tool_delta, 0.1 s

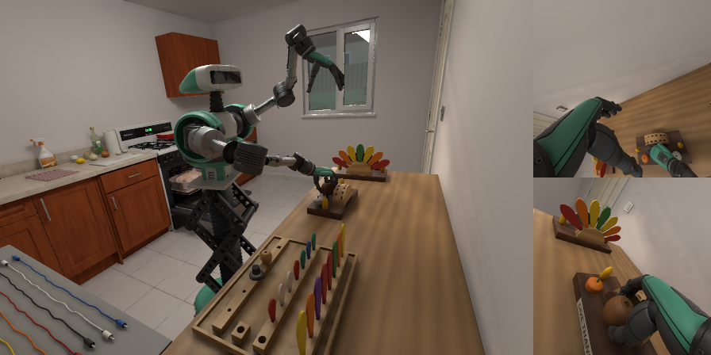R 247 442 1069, 29 95 11, 92 -31 26, 50, tips 15 12 124, 24 76 125, 6 77 125, -10 42 56, -22 42 51. L 221 9 1007, 0 100 0, -97 0 24, 96, tips 15 12 123, 21 -106 124, 4 -106 125, -13 -107 122, -28 -104 102. Base. Camera 1402, -3 33 94, 100 8 0

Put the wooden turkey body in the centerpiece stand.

R500498507500500500485t501518498i499492499m500492499r500501500l500500500 L500500500 B500500500
